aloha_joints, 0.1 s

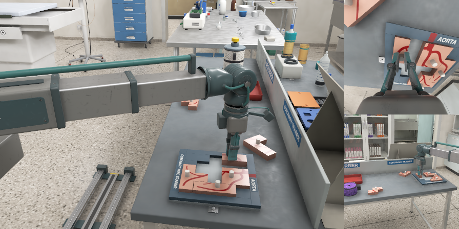R joints -26 90 141 151 0 -90 13, 726 329 45, 0 0 -100, 22 -97 0, 12. Torso joints 585. Base. Camera 666 -429 537, -13 89 -44, 99 15 -1
[-0.454, 1.569, 0.141, 0.151, -0.003, -1.569, 0.229, 0.12, 0.585, 0.000, 0.000, 0.000]

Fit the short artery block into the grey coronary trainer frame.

[-0.454, 1.569, 0.141, 0.151, -0.003, -1.569, 0.220, 0.26, 0.585, 0.000, 0.000, 0.000]
